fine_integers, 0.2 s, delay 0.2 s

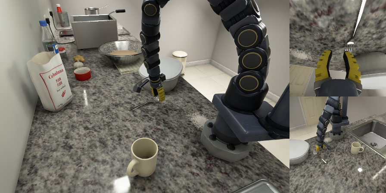R 209 -230 64, -22 -10 -97, 43 -90 -1, 31. Camera 343 365 484, -10 -81 -58, -99 11 2
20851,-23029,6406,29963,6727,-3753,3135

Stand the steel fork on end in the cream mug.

21862,-23270,6209,29943,6776,-3745,3023
